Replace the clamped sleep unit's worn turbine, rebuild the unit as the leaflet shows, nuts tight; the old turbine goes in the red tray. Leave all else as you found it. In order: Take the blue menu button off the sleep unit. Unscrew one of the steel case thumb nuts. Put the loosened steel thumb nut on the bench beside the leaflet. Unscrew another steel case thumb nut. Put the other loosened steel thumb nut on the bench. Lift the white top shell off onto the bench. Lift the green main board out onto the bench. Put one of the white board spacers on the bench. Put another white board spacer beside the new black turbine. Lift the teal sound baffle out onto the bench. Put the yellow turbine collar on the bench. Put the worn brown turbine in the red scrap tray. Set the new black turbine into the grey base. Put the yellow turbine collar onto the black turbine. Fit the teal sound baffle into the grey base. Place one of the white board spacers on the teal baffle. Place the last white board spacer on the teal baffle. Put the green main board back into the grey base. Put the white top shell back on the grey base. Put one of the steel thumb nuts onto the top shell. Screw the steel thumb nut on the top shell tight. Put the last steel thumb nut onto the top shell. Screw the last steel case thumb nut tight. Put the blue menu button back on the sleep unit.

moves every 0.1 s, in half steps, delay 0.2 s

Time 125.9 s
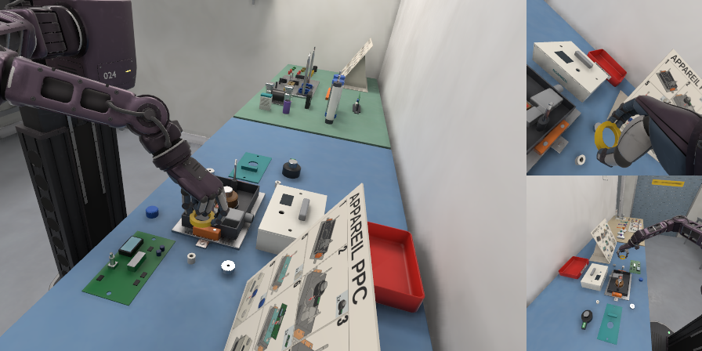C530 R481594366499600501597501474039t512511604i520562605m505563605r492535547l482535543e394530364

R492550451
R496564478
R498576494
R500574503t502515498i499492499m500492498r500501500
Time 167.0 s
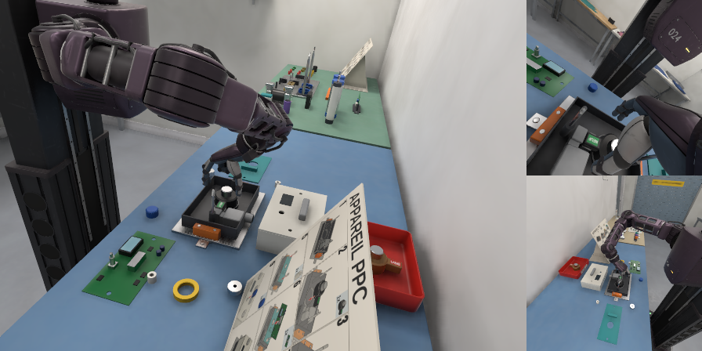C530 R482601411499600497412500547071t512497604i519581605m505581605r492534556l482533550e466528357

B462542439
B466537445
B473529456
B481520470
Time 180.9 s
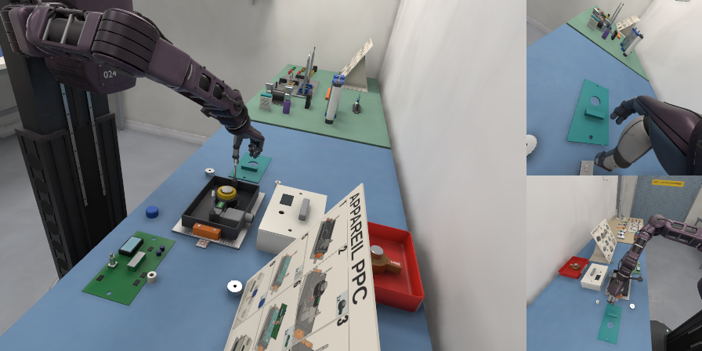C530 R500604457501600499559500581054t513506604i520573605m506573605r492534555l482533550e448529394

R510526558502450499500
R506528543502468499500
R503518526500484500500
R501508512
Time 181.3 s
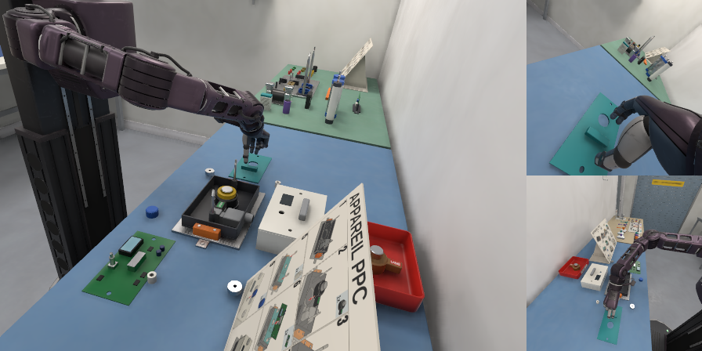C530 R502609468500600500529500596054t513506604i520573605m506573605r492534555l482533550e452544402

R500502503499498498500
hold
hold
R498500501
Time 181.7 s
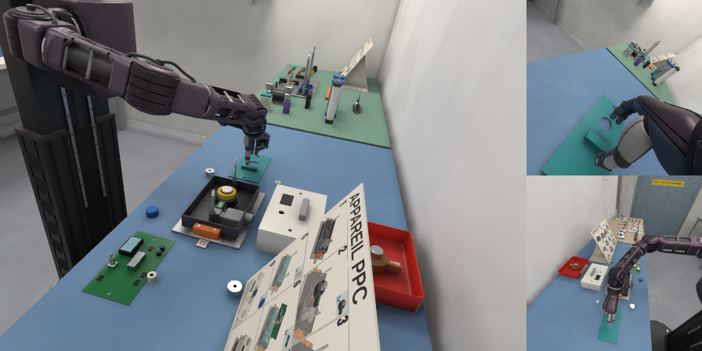C530 R503610469500600500526500597054t513506604i520573605m506573605r492534555l482533550e452546404

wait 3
R498510501t500505500i500495500m500495500
R498520501
R498526501t500505500i500495500m500495500
R498526501t500505500i500495500m500495500
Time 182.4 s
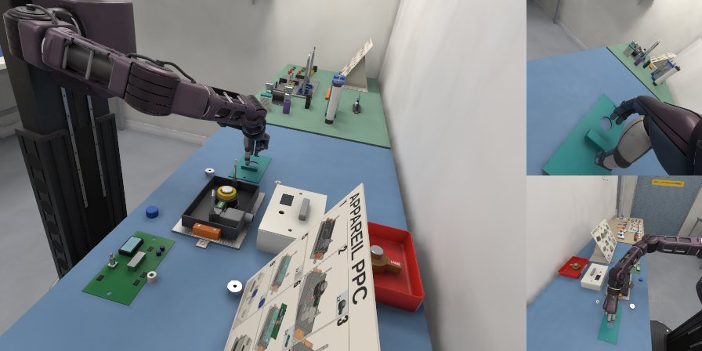C530 R502612469500600500526500597048t513509604i520569605m505569605r492534555l482533550e452547404

R498526501500500500500t500504500i500495500m500495500
R498526501t500504500i500495500m500495500
R498516501t500504500i500495500m500495500
R498506501t500504500i500495500m500495500
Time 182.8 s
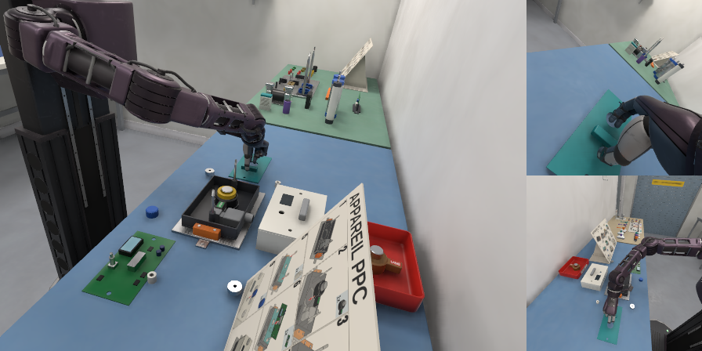C530 R502618469500600500526500597037t513514604i520564605m505563605r492534555l482533550e452551405

Rt500504500i500495500m500495500
Rt500504500i500495500m500495500
Rt500504500i500495500m500495500
Rt500504500i500495500m500495500
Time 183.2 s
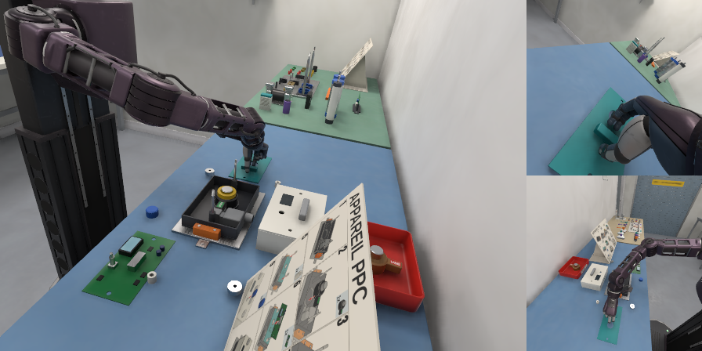C530 R502618469500600500526500597027t513518605i520558605m505557605r492534555l482533550e452552405

Rt500505500i500495500m500495500
Rt500505500i500495500m500495500
Rt500505500i499495500m500495500
Rt500505500i499494500m500495500
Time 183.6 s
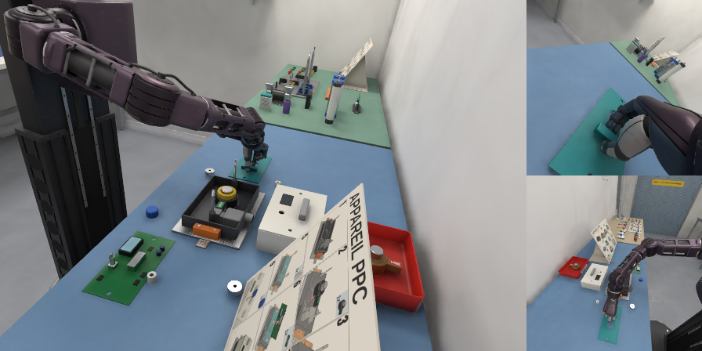C530 R502618469500600500526500597016t513523605i520552605m505551605r492534555l482533550e452552405

Rt500505500i500494500m500495500
Rt500504499i500498499m500498499
Rt501511497i499496498m499496498r500500499l500500499
R498496501t501518494i498494497m499494496r500500497l500500498
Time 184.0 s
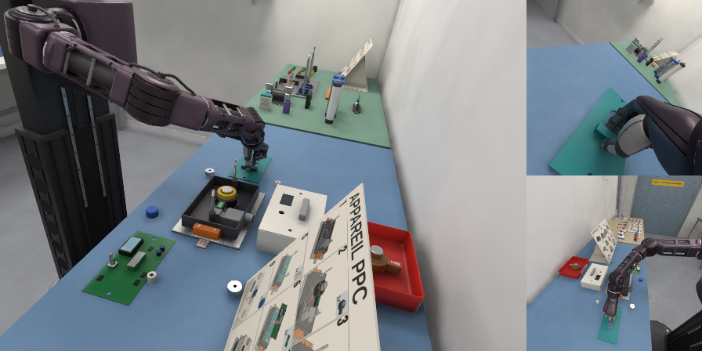C530 R502618469500600500526500597011t513524605i521548606m506548606r492534555l482533550e452552405

R500480503t502519493i498492497m499492496l501500498
R500460503t502519493i498490496m500491495l501501498
R498434501r500500498l501501498e502456486
R498414501r500500498e505440486
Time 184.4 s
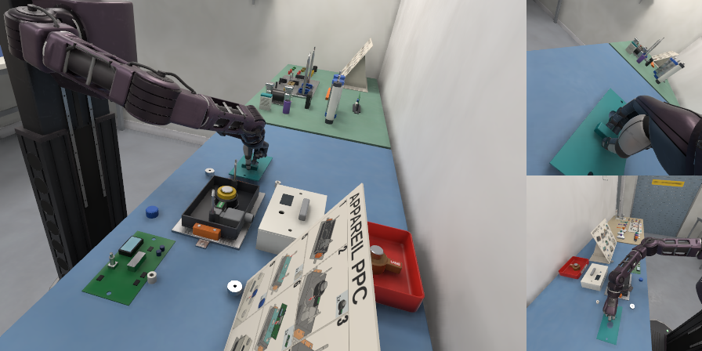C530 R502615469500600500526500597009t513527604i520549606m505548605r492534552l482533548e452550404

R498408501r500500498l500500498e503440488
R497414500e497446487
R493428485r500500498l500500498e490456477
R490446465e482468464
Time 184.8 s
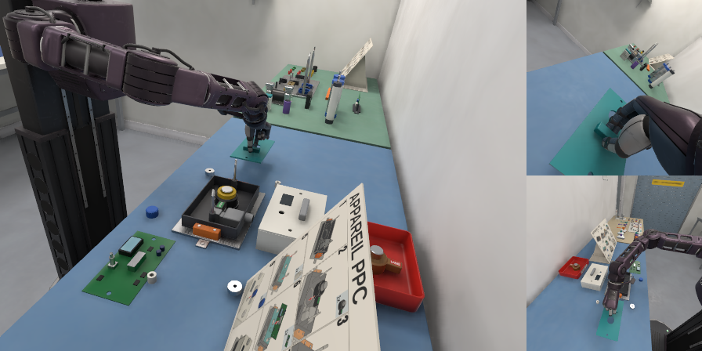C530 R502598468500600500526500597009t513527604i520548605m506548605r492534550l482534545e452538401

R482460435e468480446
R477466412r500501498l500501499e457486432
R472472400e448490427
R471478398e443490430
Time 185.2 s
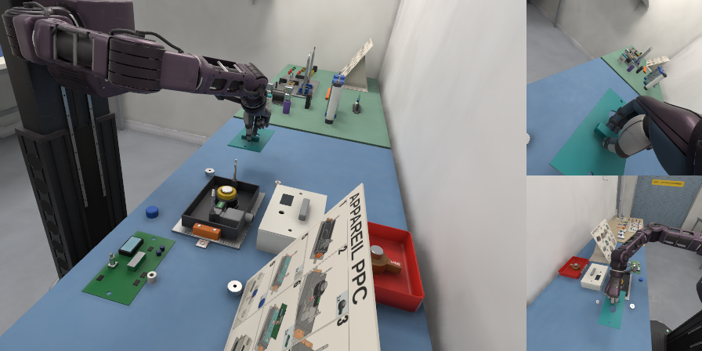C530 R500589457501600500526500597009t513527604i520548605m506548605r492534549l482534544e446533391

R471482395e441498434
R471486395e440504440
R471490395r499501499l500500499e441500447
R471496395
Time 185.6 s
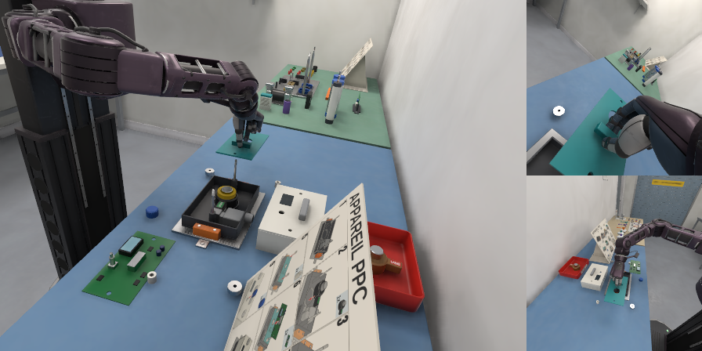C530 R494585435501600500526500597009t513527604i520548605m506548605r492535548l482535543e434532378

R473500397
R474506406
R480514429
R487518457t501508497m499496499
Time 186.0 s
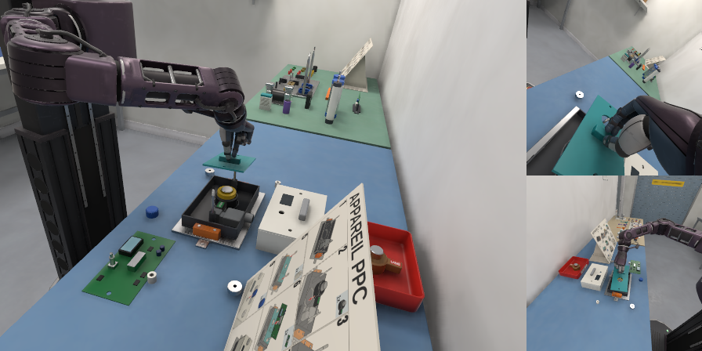C530 R488585415501600500526499597000t513537601i519543604m505543602r491536547l482535542e423534369

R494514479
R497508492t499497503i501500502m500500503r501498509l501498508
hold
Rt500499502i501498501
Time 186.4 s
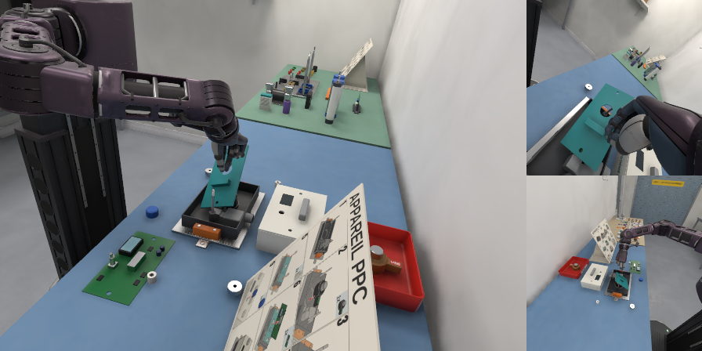C530 R487588408500600500526500597000t513536602i519544604m505542603r491535548l482534544e420536368

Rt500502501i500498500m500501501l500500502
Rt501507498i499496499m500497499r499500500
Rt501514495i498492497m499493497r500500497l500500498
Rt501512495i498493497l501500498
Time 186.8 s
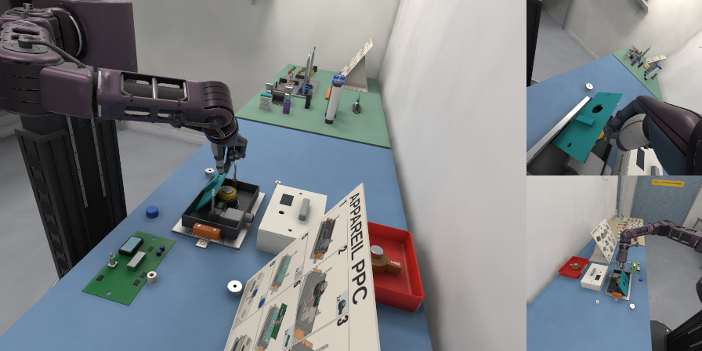C530 R486588408500600500526500597000t513535605i520543606m505543605r492534556l482533550e420536368

Rt500503499i499497499m500498499l501500498
Rr500500498l500500498
Rt500502499i499498499l500500499
R500494503t500496500i500504500m501506500
R500488503t500485501i502516502m500517501r500500502l500500501
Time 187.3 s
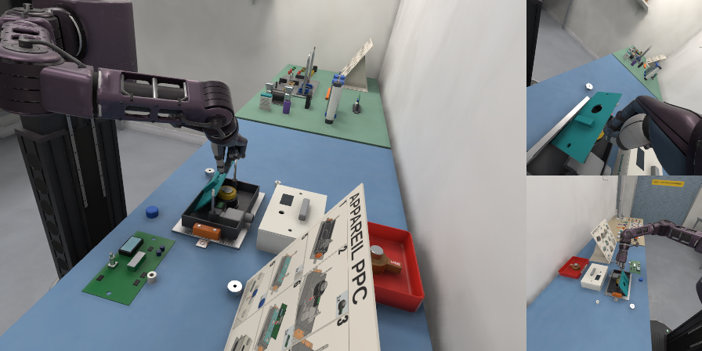C530 R487588408500600500526500597000t513536604i520542606m505541605r492534552l482533547e420536368

Rt500479500i501520500m501522500r500500504l500500502
Rt500481500i500519499m500519500r500501503
Rr500500502
Rl500500501
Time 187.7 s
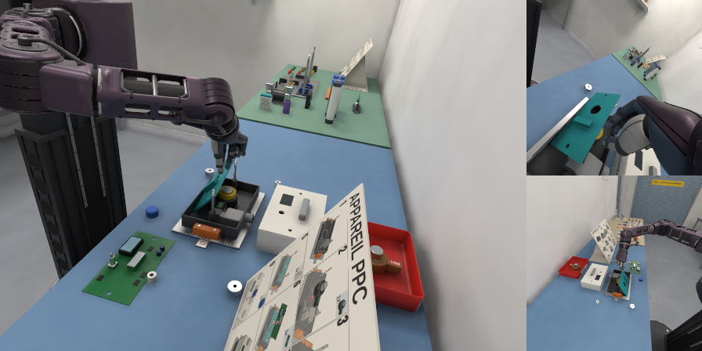C530 R487587408500600500526500597024t513521605i521557606m506559605r492534554l482533549e420536368

hold
hold
hold
hold
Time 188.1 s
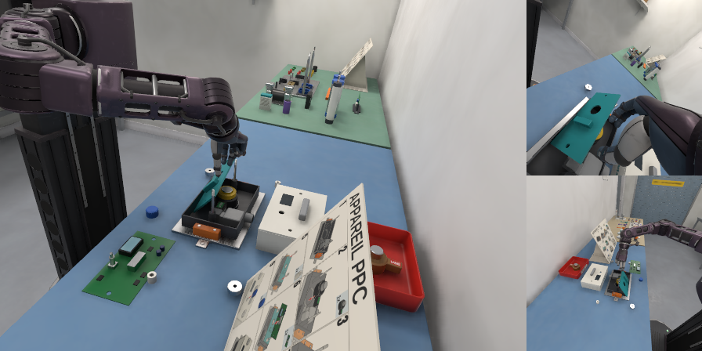C530 R487587408500600500526500597040t513513604i520565605m506566605r492534555l482533550e420536368

hold
R498498504
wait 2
R495500504499500498500t500501500i500499500m500499500
R483500511500500490500
R469502519500502477500
R454506529500504464500
R445512533499504453500
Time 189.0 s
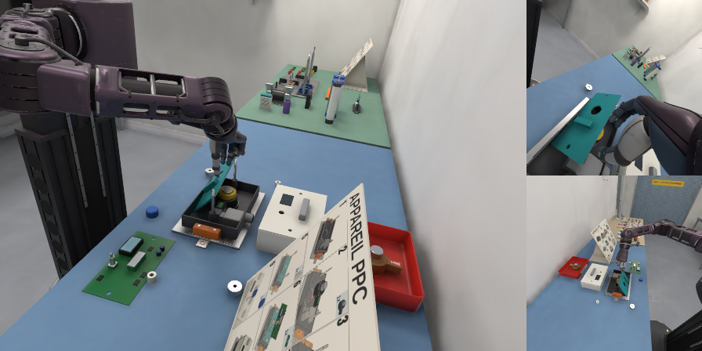C530 R485587409505600500526499597039t513514604i520565605m506565605r492534555l482533550e415536365

R445518533501504446500
R451526531501504443500
R463534527501504443500
R473540521500504444500
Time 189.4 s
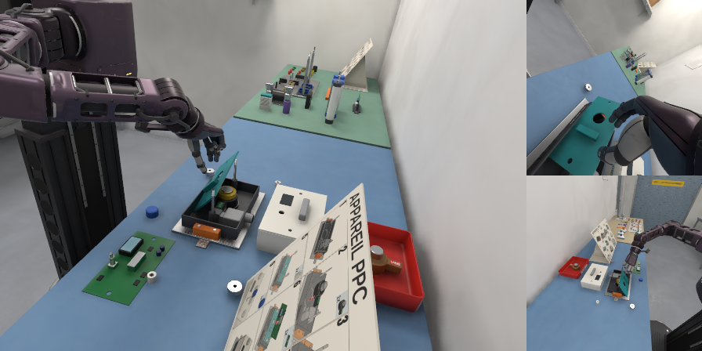C530 R476590415537593498527491596038t513514604i520565605m506565605r492534555l482533550e398540360

R484540515501502449500
R490538510499500457500
R495526507499500473500
hold
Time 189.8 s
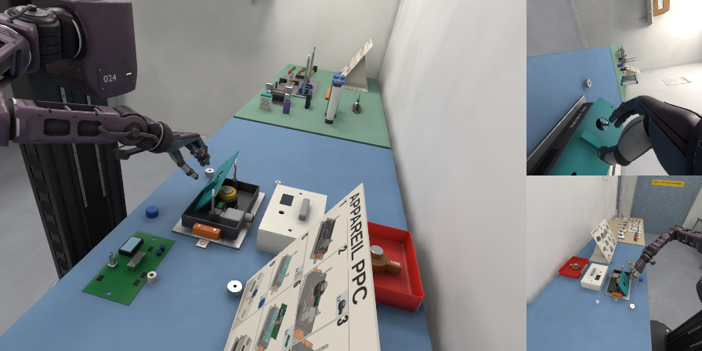C530 R472597418567574498525481595038t513514604i520565605m506565605r492534555l482533550e386550360

hold
hold
hold
hold
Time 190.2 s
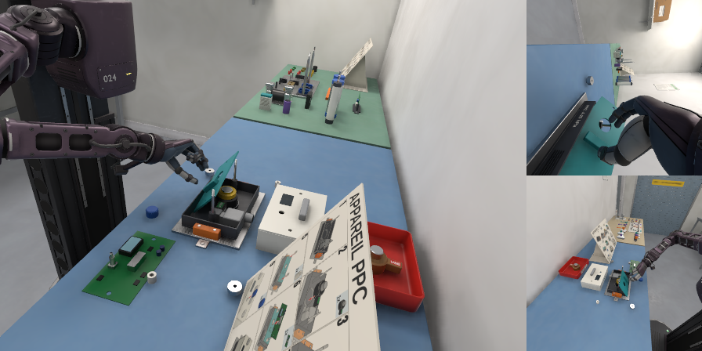C530 R472599419573568497523479595038t513514604i520565605m506565605r492534555l482533550e384553360

hold
R508508501t500505500i500496500m500495500
R517516502499500498500
R521520501i500496500m500495500
R521520501t500504500i500496500m500495500
R522520498t500504500i500496500m500495500
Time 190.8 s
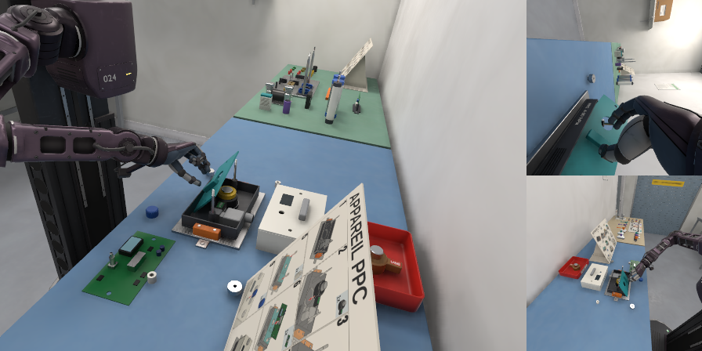C530 R474602418573568497523479595030t513518604i520561605m506560605r492534555l482533550e387555361

R520518500500498500500i500496500m500495500
R513512500t500504500i500496500m500495500
Rt500504500i500496500m500495500
Rt500504500i500496500m500495500
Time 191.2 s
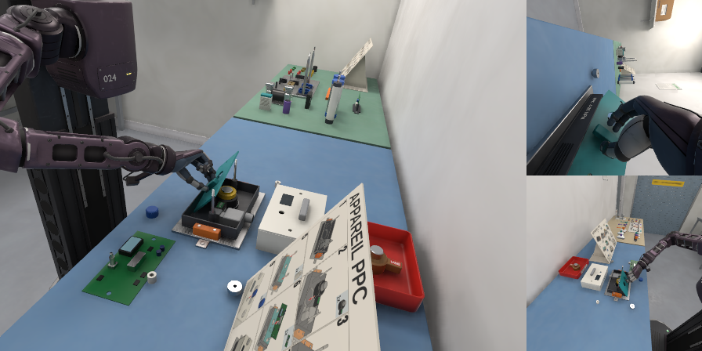C530 R478605418574568498522479595021t513522604i520556605m506554605r492534555l482533550e391555361

Rt500504500i500496500m500495500
Rt500504500i500496500m500495500
Rt499500500i500496500m500499500
Ri500496501
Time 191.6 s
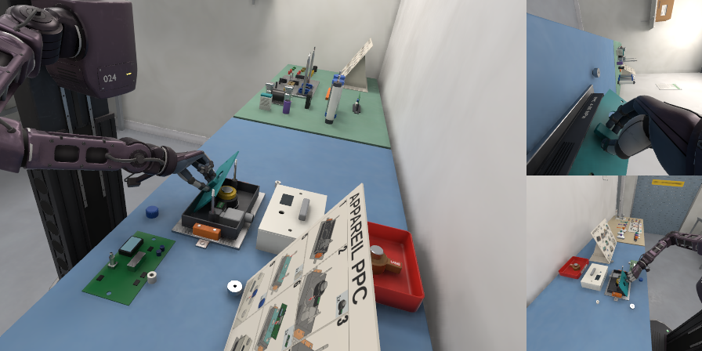C530 R478605418574568498522479595013t513525605i520551605m506549606r492534555l482533550e391555361

Ri500496500
R501490502i500494500
R500478503t501506499i499497499m499497499
R500464503t501513497i498495498m499494498r500500498l500500499
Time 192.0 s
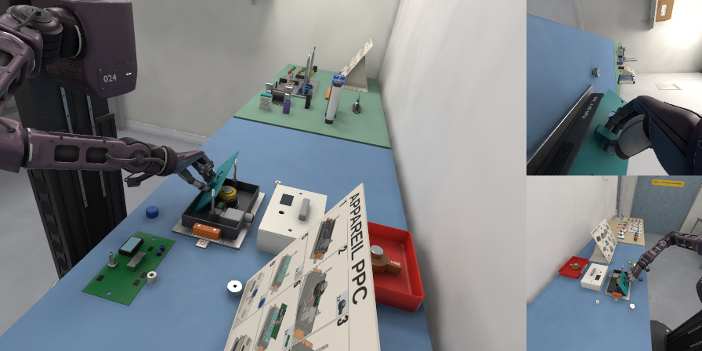C530 R478605418573568498522479595012t512524605i521548606m506549606r492534555l482533550e391555361

R500456503t502520493i498493496m499492496l500500498
R501450502t502520493i498492496m500491495r500500497l501500498
R501444502i498491496m500490495l501500498
R506440498499500506500r500500498l501500498
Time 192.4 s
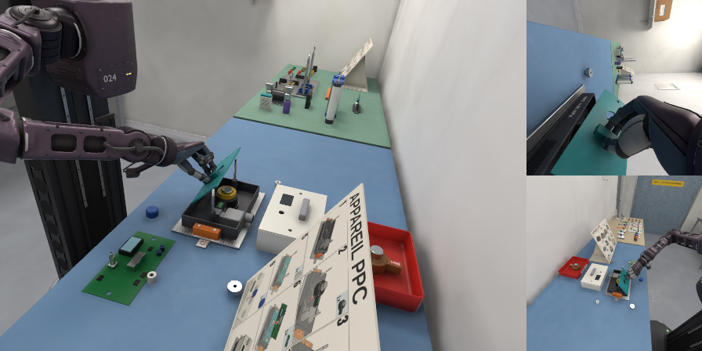C530 R478597418573568498522479595009t513527604i520548605m505549605r492534553l482533548e391550360

R509440495500500513500i498490497r500500498l500500498
R514452492501498524500r500500498l500500498
R516464488502498534500
R517470486501498543500r499500498l500500498
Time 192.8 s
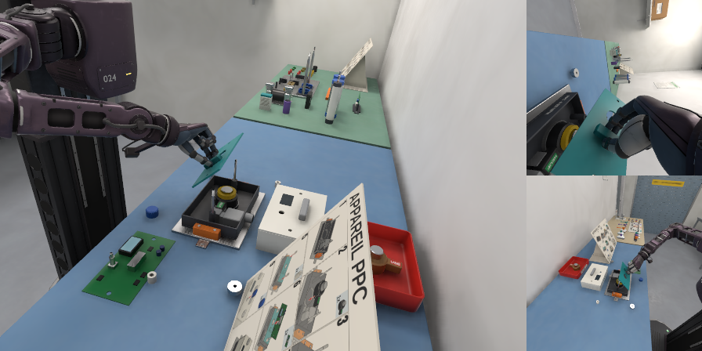C530 R479586416567574498523481595009t512526604i520547606m506549605r492534551l483533546e394537359

R517476489502496552500
R519480488503496559500
R523484487504496563500r500501498l500501499
R523492487504496563500
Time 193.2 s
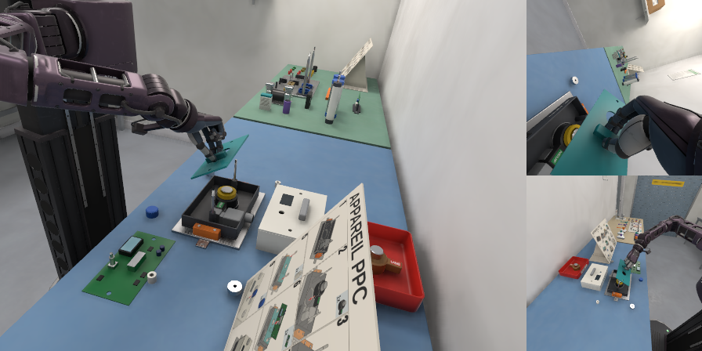C530 R482582413539592500526489596009t512526604i520547606m506548605r492533549l482533544e404529361

R525504486503496562500
R523514484500496558500
R516526488499498541500e563508535
R509534493500500520500e533512520
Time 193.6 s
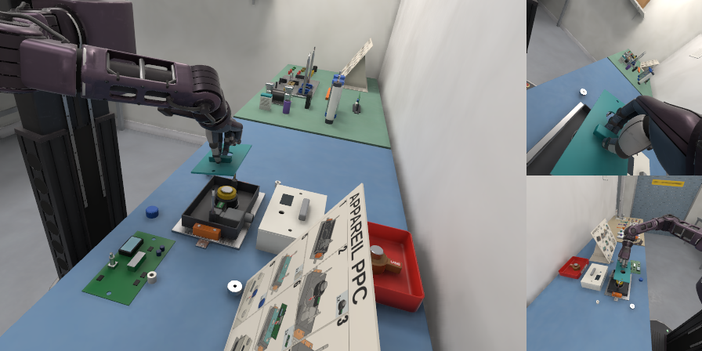C530 R486582410498600503526498596009t512526604i520547606m506548605r492534548l482534543e421529368

R502526496499500506500
R499512498
R500504500
hold
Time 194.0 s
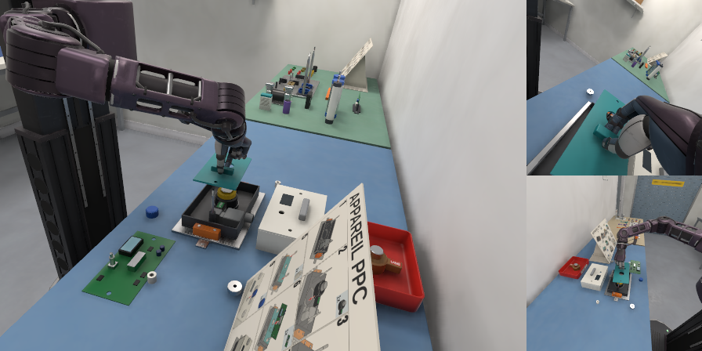C530 R487587408488599503526500597009t512526604i520547606m506548605r492534548l482534543e425531371

hold
hold
hold
R496500501507508492500
R493502501513516487500
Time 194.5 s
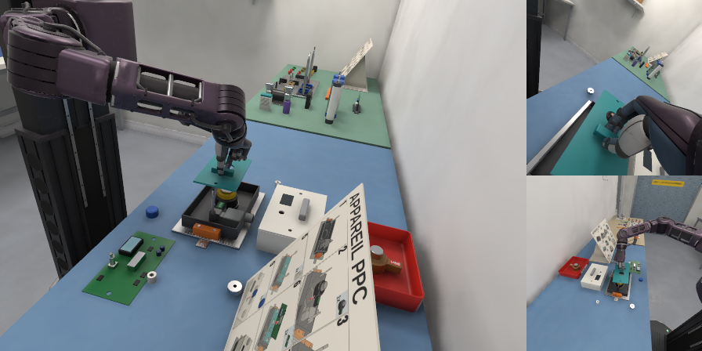C530 R487588408488599503526500597009t512526604i520547606m506548605r492534548l482534543e425531371

R492502499513516490500
R496500501506508495500
hold
hold
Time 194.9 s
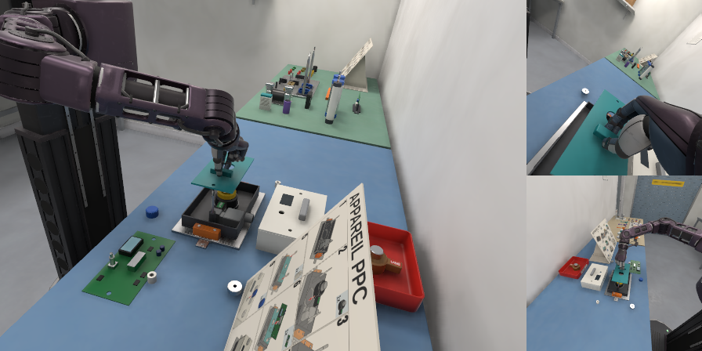C530 R486588408495599510533492594009t512526604i520547606m506548605r492534548l482534543e420533368

hold
hold
R498502501
R498508501
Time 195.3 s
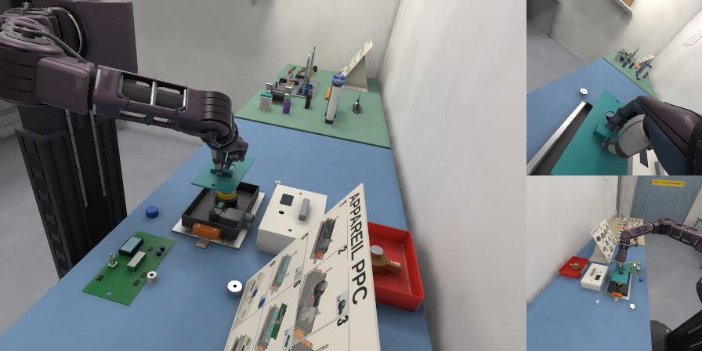C530 R486588408495599511534492594009t512526604i520547606m506548605r492534548l482534543e420533368

R498510501t503518494i498491496r500501499l500501499
R500510503
R500510503
R500508503
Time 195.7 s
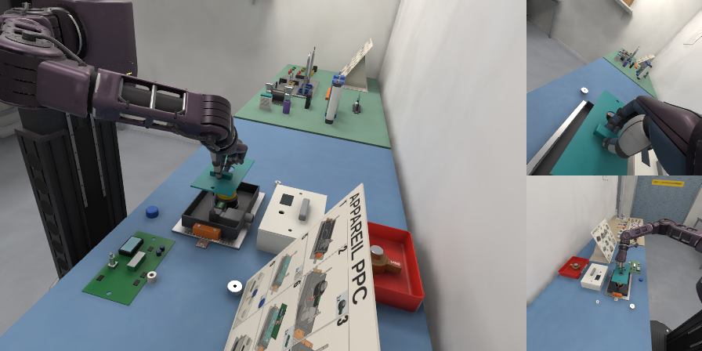C530 R486590408495599511534492594009t513526604i520547606m506548605r492535547l482535543e420534368

hold
hold
R497500502
hold
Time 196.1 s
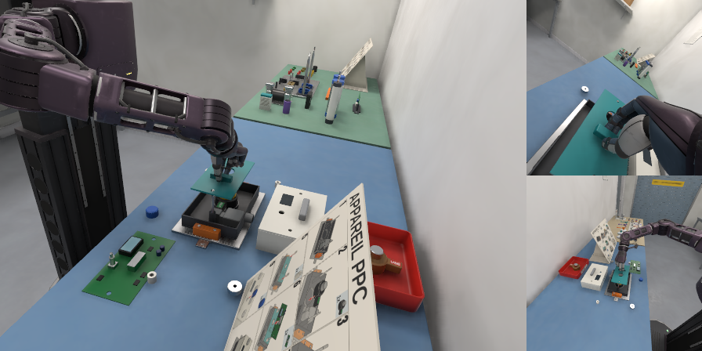C530 R486592408495599511534492594009t513526604i520547605m506548605r492535547l482535542e420535368

hold
R500504503499500498500
R500510503498500497500
R500510503
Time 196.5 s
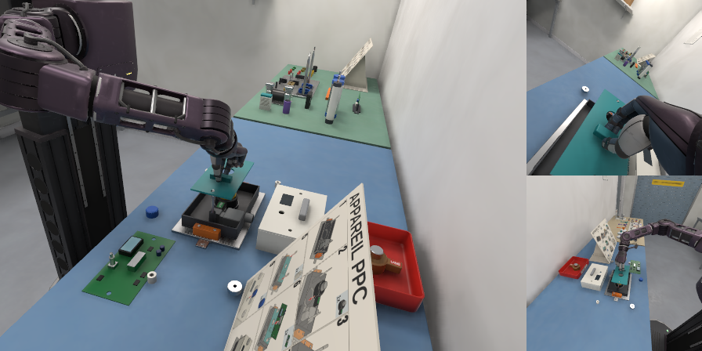C530 R486592408496599510534492594009t513526604i520547605m506548605r492535547l482535542e420535368

R501504502
R501500504
R499500506
R498500507
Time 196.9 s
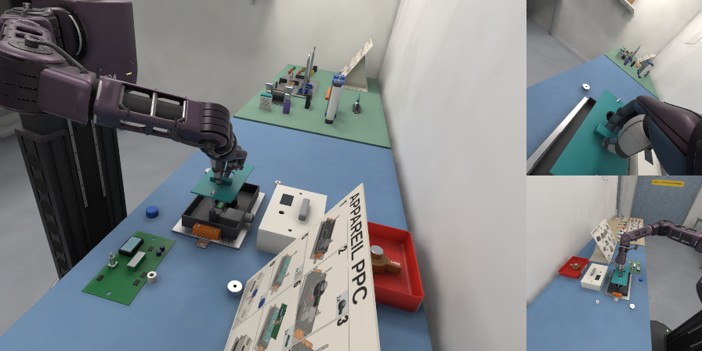C530 R486594408497599509533492594009t513526604i520547605m506548605r492535547l482535542e420536368

R495500504
hold
R496500501
R497500500
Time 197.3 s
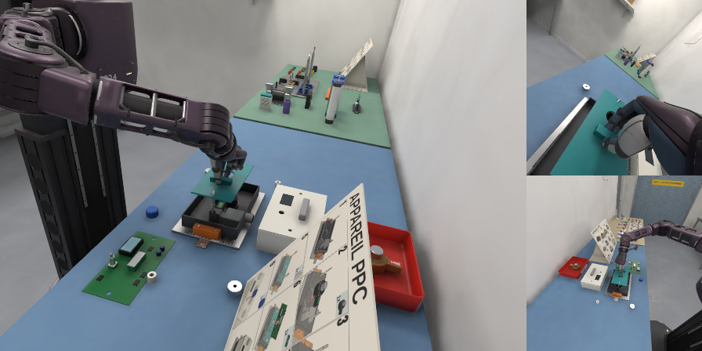C530 R486594408497599509534492594009t513526605i520547605m506548605r492535547l482535542e420536368

R499502498
R501502502
R502502503
R501506504
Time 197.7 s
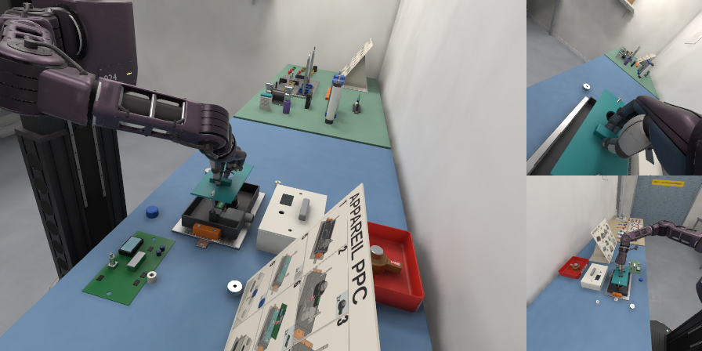C530 R486594408497599510533492594009t513526605i520547605m506548605r492535547l482535542e420536368

R498510504
hold
Ri498492497m498489495r500501500
hold
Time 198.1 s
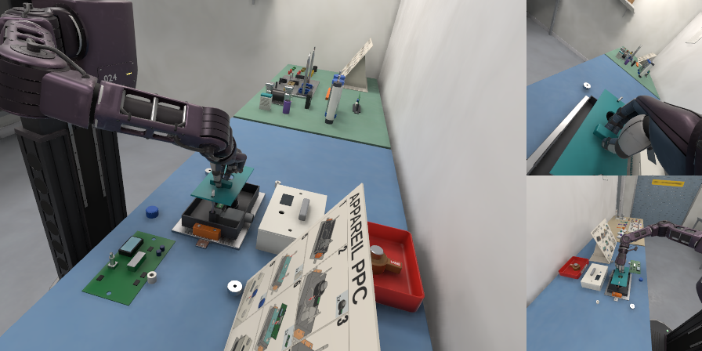C530 R486596408497599510533492594009t513526605i520547605m506548605r492535547l482535542e420537368

hold
R500514503
R500528503e505508503
R500536503
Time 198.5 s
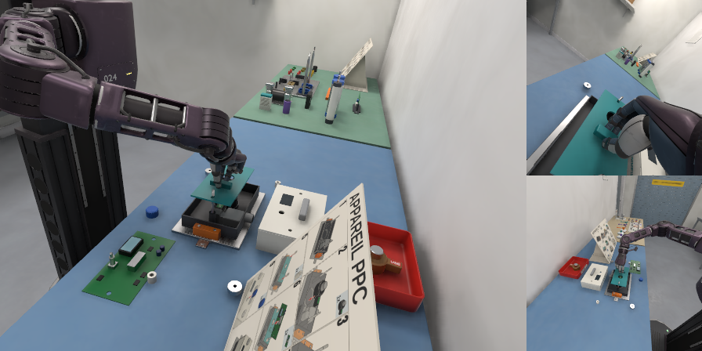C530 R486597408497599510533492594009t512526604i520547605m505548605r492536547l482535542e420538368

R498534504
R497528502
R498518501
R500510503
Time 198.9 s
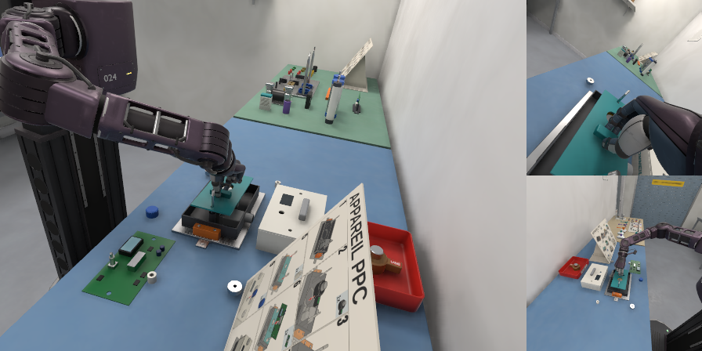C530 R486604408497599510533492594009t512526604i520547605m505548605r492536547l482535542e421541369

hold
hold
hold
hold
Re493518498
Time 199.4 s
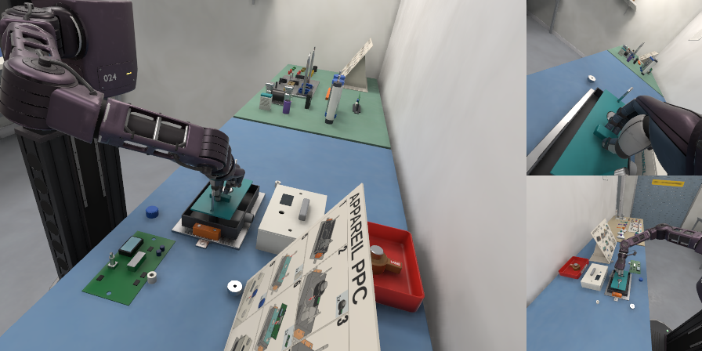C530 R486605408497599510533492594009t512526604i520547605m505548605r492536547l482535542e422542369

Re485536497
Re483544498
Re488540501
hold
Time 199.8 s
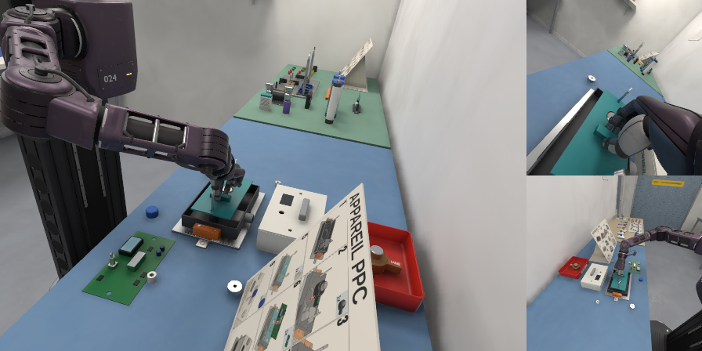C530 R486605408497599510533492594009t512526604i520547605m505548605r492536547l482535542e420547369

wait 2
Rt501511497i500495499m500494497
Rt500502500i500499500m500499500
Rt500498500i500502500m500502500
Rt500496500i500504500m500504500
Rt500493499i500510499m500509499r500499501l500500501
